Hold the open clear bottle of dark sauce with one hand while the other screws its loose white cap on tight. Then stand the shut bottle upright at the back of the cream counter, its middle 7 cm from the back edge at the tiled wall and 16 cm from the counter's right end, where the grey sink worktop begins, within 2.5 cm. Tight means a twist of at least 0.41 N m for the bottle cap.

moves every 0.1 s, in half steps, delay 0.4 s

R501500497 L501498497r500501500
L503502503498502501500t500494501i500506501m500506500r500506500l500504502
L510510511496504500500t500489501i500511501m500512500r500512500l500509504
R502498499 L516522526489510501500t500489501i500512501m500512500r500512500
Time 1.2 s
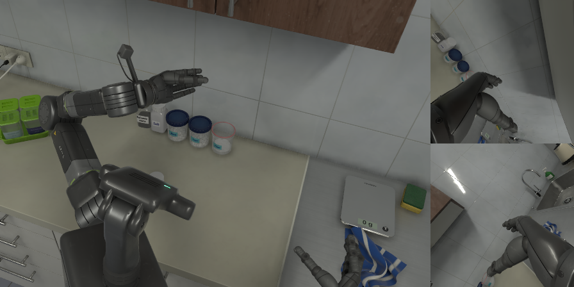C543 R569680365477493597597496523096t515488623i521606624m504606625r487607622l472604602e550757281 L500643461598493517513457411096t515512623i521394624m504394625r487393622l472396602e405681464

L525536539485514500500t500487500i500512500m500512500r500512500
L528552555482514504500t500488500i500511500m500512500r500512500l501505503
L529566568483512506500t500493500i500503500m500502500r500506500l501506503
L521574574487506510500t501475498i500512499m500507499r500506500l501509503
L509578577492498517500t500497500i500503500m500504500
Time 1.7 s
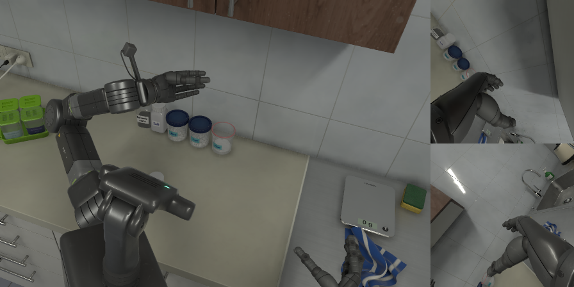C543 R569680365477493597597496523096t515488623i521606624m504606625r487607622l472604602e550757281 L502646465599494513508452412081t515501624i521406626m504405625r488405622l472404606e407686467

L494576578498490523500t501484499i500509500m500507500
L481572577502484528500t499509500i500497500m500501500
L467568575504482533500i500498500
L457564577509480538500m500499500
L449558576510482541500t500505500e478510490
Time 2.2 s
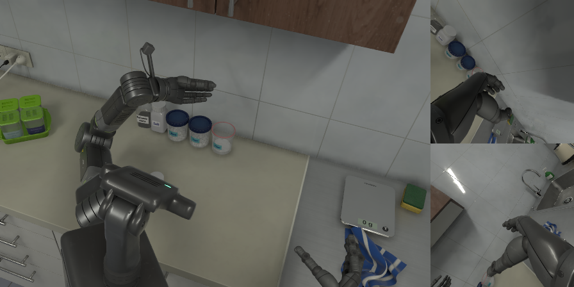C543 R569680365477493597597496523096t515488623i521606624m504606625r487607622l472604602e550757281 L507663482600503507507443418048t516480624i521419625m504415625r488415622l473413610e421713472

L444554574510484546500
L439552572509486549500
L437550569508490549500
L435554568507496552500
L432554562504502551500
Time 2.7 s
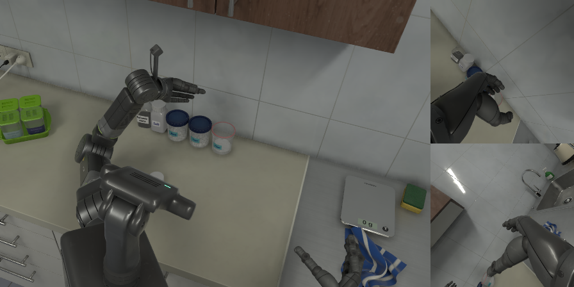C543 R569680365477493597597496523096t515488623i521606624m504606625r487607622l472604602e550757281 L496685505591535523538456419058t515489624i521417625m504417625r488416622l473414610e421723469

L427556561501508550500
L424556555499512549500
L420554546496514544500e475508485
L416550537496514539500
L417538525497514532500
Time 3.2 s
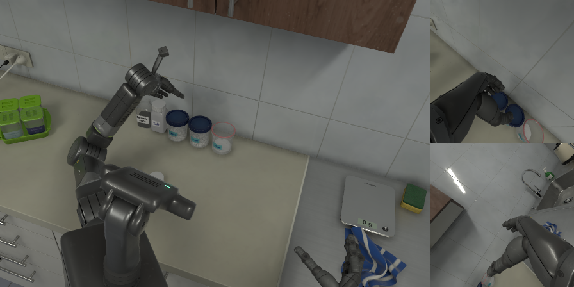C543 R569680365477493597597496523096t515488623i521606624m504606625r487607622l472604602e550757281 L477701524566570528554482418058t515490624i521417625m504417625r488416622l473414610e416724467

L428526516497512526500
L445514510498510519500
L462508504500506513500
L478504501502504508500
hold
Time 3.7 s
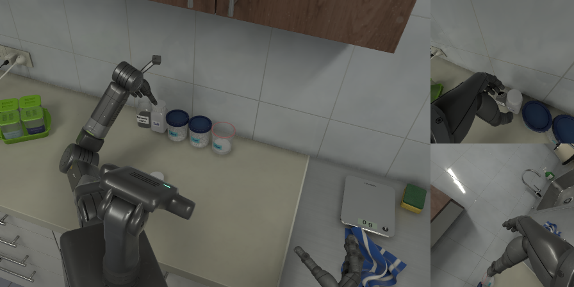C543 R569680365477493597597496523096t515488623i521606624m504606625r487607622l472604602e550757280 L457715534542589519548496412058t515490624i521417625m504417625r488416622l473414610e410728463

L499498498500500500500
hold
hold
L504496498
hold
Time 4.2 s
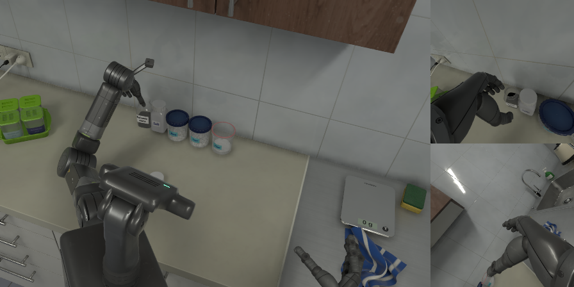C543 R569680365477493597597496523096t515488623i521606624m504606625r487607622l472604602e550757280 L447718535534593516543500410058t515490624i521417625m504417625r488416622l473414610e409730461

R501496497 L502498499
R499492498e502486486 Le497496497
R499484498e502474475 Le495494494
R498478496e498466472 L501498497e494490492
R500474496e495462476 Le494490487
R501470497e494458478 Le493488485
R502464499e495454480 Le492484484
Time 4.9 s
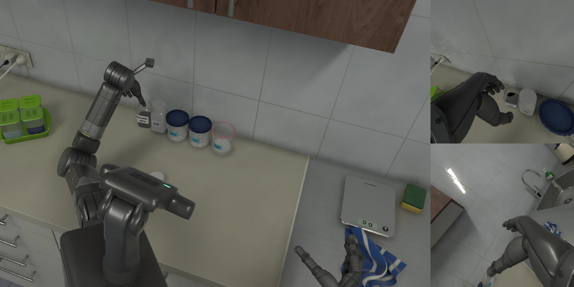C543 R569679365477493597597496523096t515488623i521606624m504606625r487607622l472604602e550756279 L447718535534593516543500410058t515490624i521417625m504417625r488416622l473414610e409730461

R502462499e495450480 Le492482484
R501458497e493448481 Le492482482
R501458497500500500500e493446481 Le493480481
R504458498e494446483 Le493480481
R504458498e495448485 Le493478481
